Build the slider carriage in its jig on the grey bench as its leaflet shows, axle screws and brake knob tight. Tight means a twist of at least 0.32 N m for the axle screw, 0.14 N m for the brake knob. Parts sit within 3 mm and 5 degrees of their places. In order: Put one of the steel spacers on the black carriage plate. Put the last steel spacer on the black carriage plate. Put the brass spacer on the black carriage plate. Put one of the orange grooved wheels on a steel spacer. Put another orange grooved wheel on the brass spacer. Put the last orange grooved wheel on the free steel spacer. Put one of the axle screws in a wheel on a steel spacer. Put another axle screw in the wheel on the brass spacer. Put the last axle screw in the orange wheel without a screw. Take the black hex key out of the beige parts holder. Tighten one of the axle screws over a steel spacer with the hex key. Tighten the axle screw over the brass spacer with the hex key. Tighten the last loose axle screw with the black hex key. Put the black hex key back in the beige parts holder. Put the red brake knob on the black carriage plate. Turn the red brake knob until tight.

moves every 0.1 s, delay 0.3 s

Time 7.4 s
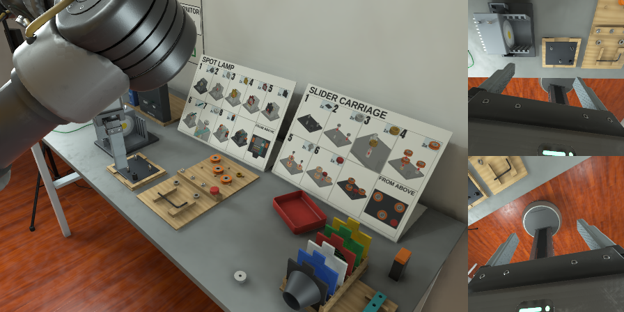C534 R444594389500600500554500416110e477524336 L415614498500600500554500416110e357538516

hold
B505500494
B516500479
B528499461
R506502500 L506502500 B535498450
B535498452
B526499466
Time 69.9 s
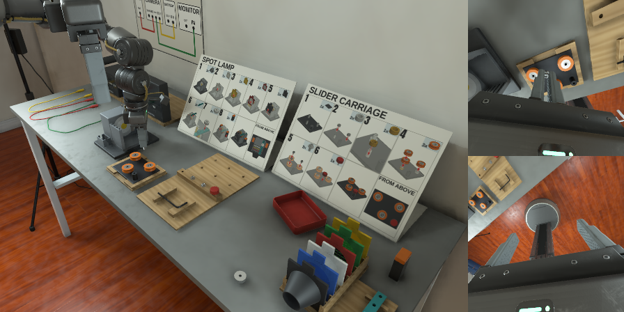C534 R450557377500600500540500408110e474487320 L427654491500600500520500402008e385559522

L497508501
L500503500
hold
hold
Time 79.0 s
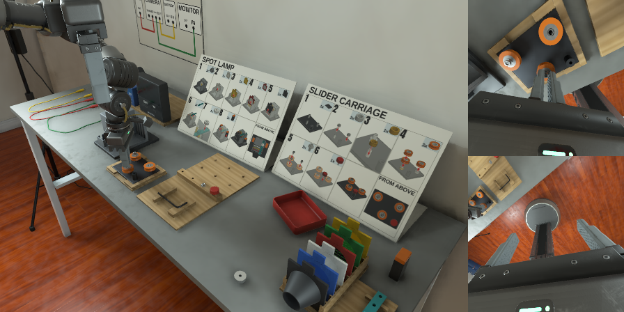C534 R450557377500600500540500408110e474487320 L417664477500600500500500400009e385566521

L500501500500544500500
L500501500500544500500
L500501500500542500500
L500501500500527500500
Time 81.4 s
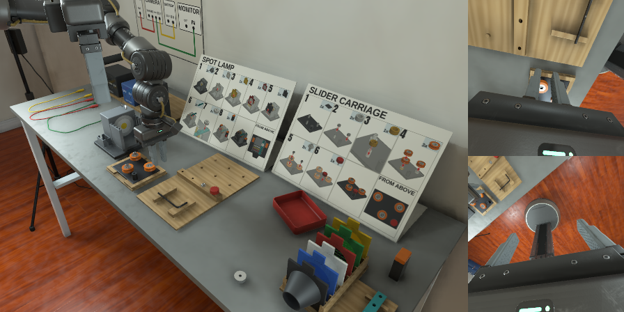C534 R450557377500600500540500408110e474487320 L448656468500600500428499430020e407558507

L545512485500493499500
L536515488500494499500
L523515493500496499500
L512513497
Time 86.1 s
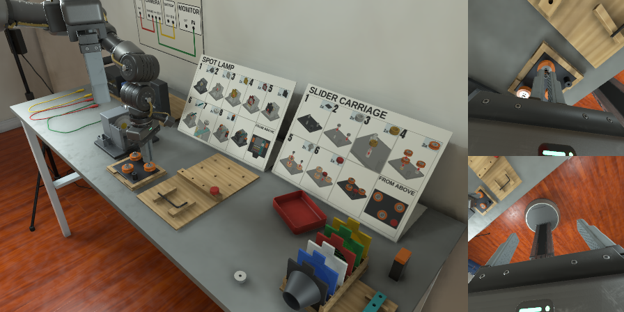C534 R450557377500600500540500408110e474486320 L434662480500600500468500405009e394564516

L500506500
hold
L500501500500503500500
L500501500500518500500e504495499
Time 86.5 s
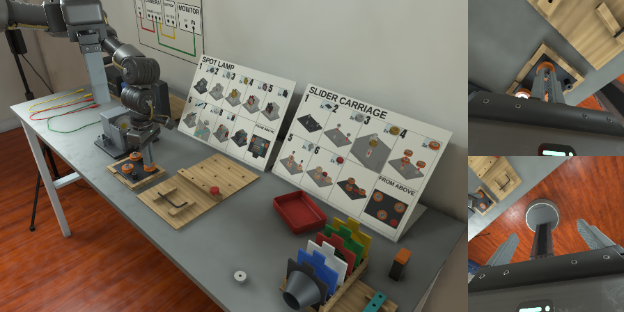C534 R450557377500600500540500408110e474486320 L434664479500600500468500405009e394565515

L500501500500534500500
L500501500500542500500
L500501500500544500500
L500501500500544500500
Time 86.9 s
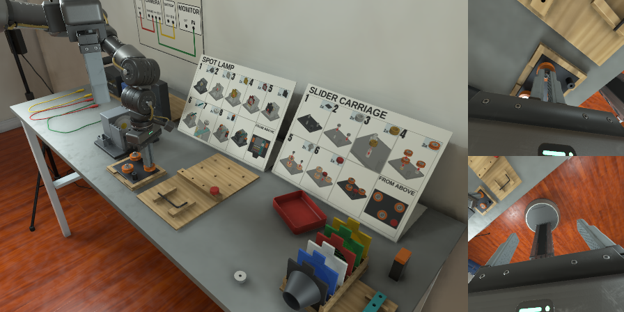C534 R449557377500600500540500408110e474486320 L434664479500600500453500412009e395565515

L500501500501542500500e506492498
L500501500501527500500
L500501500500511500500
hold
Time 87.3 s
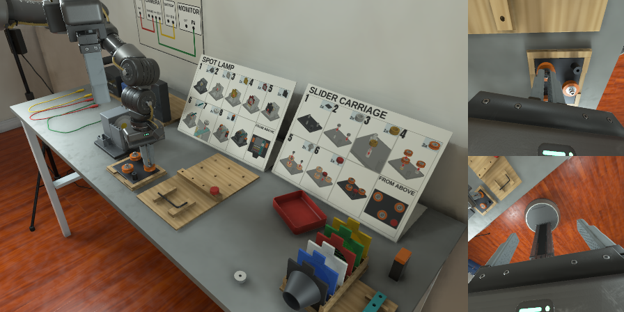C534 R449557377500600500540500408110e474487320 L434664479500600500411500455009e396562515

hold
L500501500500500500515
L500501500500500500511
hold
L500500500500499500500
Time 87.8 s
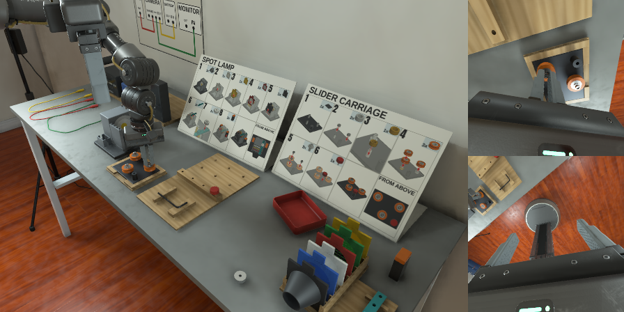C534 R449557377500600500540500408110e474487320 L434664479500600500404500471009e397560514

L500498500
L500492499500500500500
L500485498501504500500
L504480491504521498500
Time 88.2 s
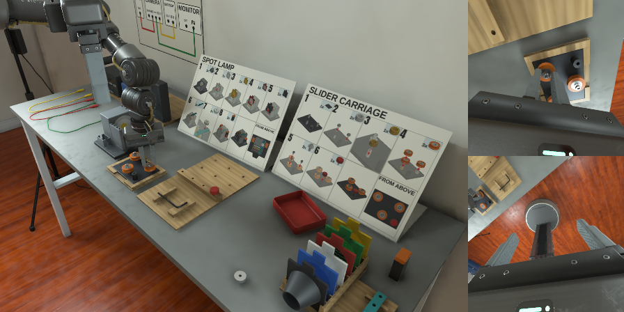C534 R450557377500600500540500408110e474487320 L434664479500600500404500471020e397560514

L509479483507540496500e518480491
L512483475509552496500e528482480
L513488470512556497493
L514492467514557498500
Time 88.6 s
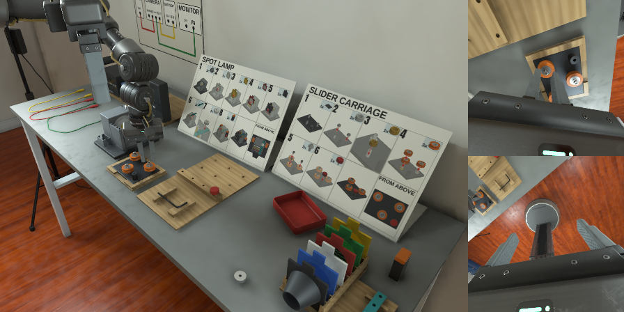C534 R449557377500600500540500408110e474486320 L435659478501600502402502482020e399557514

L515494467515556499500
L514497468516554501500e536493456
L514500468518554503500
L514502467520554504500
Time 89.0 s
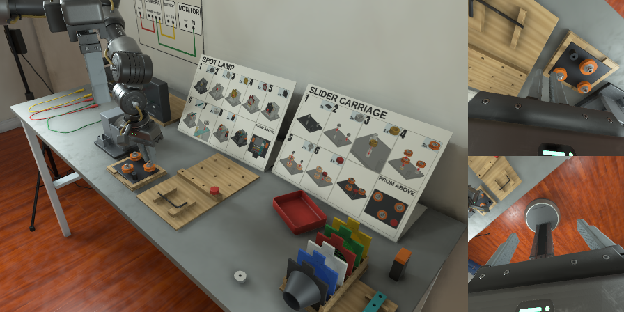C534 R450557377500600500540500408110e474486320 L440654467512598513418503557013e411551504

L514504467522554506500
L514508468523553507500
L513512470524551508500e521507436
L509518479521541508500e513513449
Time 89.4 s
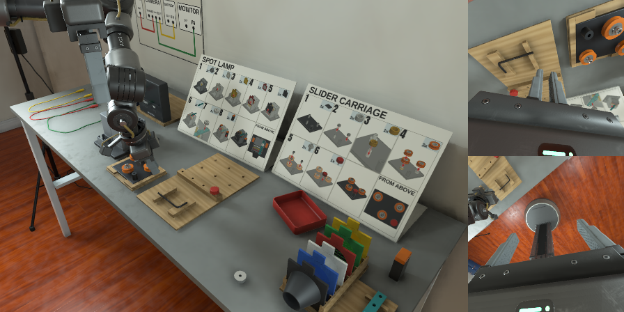C534 R450557377500600500540500408110e474486320 L446653453523594524481481596013e426550485

L506523486517532507500e503526469
L502522495509518504500e497527489
L501517499503507501500e497517497
L500509501e498508500
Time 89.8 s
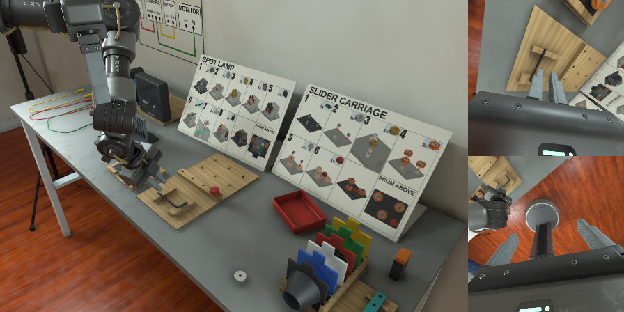C534 R450557377500600500540500408110e474486320 L451658442533588533549454574013e434553461

hold
hold
hold
hold
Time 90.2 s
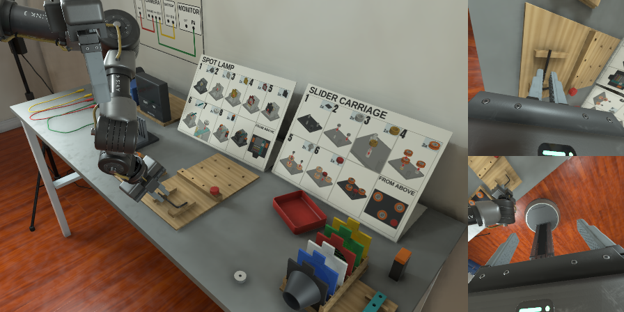C534 R450557377500600500540500408110e474486320 L452665440536587535561450561013e434561458

L502505503e498505504
L504510505e495512509
L504512505e494515509
L503510505e495512508
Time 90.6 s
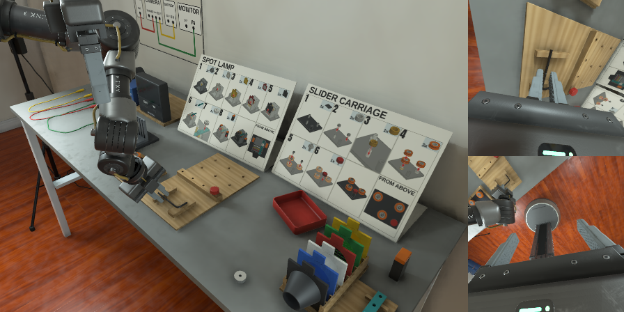C534 R450557377500600500540500408110e474486320 L452665440536587535561450561013e434561458

L501506503e497507504
Le498503503
hold
L500500500500500500487
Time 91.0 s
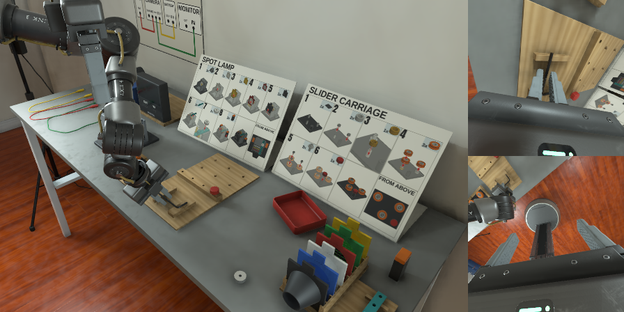C534 R450557377500600500540500408110e474487320 L453670442535587535561450561013e432566461

hold
hold
hold
hold
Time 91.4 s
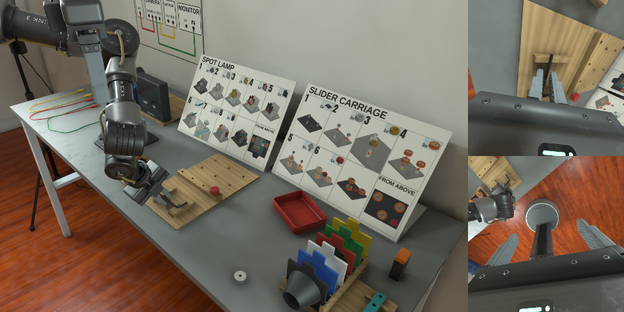C534 R450557377500600500540500408110e474486320 L454670442536587535561450561007e431567462

hold
L500492499
L500482499
L500467501499498498500
L498457502495494495500
L494460507485482485500
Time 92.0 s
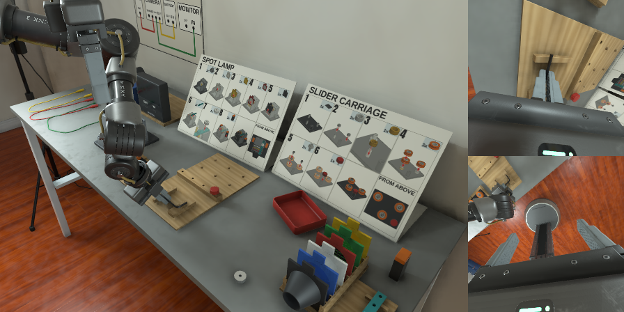C534 R450557377500600500540500408110e474486320 L454669442535587535561450561004e431566462

L489472514475470476500e491485540
L485483520467465473500e480495550
L483489521465466475500e470506560
L486494516473475482500
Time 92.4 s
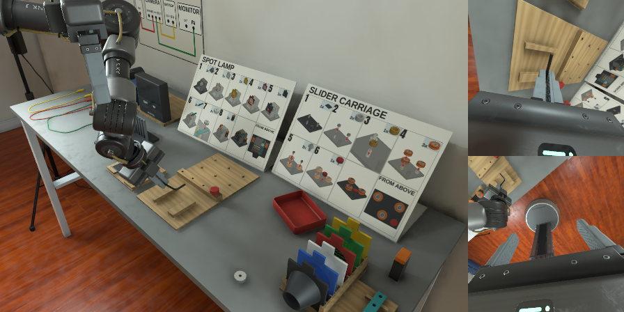C534 R450557377500600500540500408110e474486320 L453654443540586531549451572004e432556468

L491497510483485490500
L495499505488491494500
L496499504489492495500e467511538
L495499504489493495500e460514541
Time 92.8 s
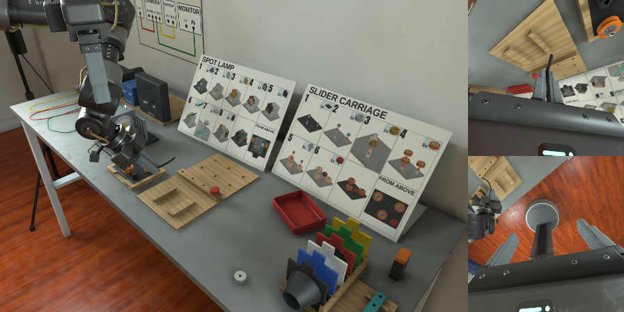C534 R450557377500600500540500408110e474486320 L447649451558580517497481598004e422557489

L494499505489493495500e457514540
L494498505489493494500e456512536
L494497504489492494500e458512530
L495496504488492494500e458515525
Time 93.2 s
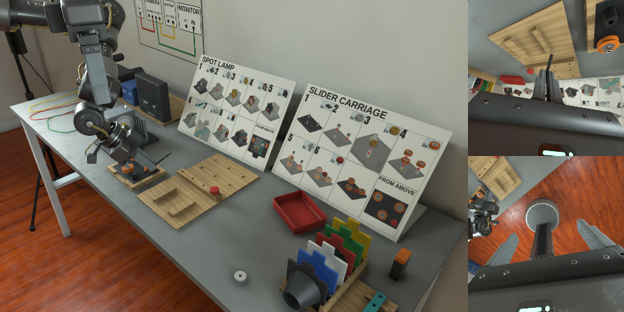C534 R450557376500600500540500408110e474486320 L445649453562578512483498599004e409561504

L496497505486492494500e457521520
L496498507485491494500e455525516
L496498508485491494500e458523512
L495499508485491494500e464518509
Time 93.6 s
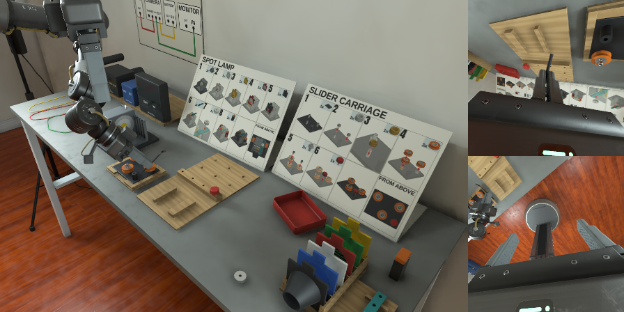C534 R449557377500600500540500408110e474486320 L442649455566575508472515595004e392567516

L495500508484491494500e464517507
L491502511475487492500e453515509
L485505516462481491500
L483508518456479491500
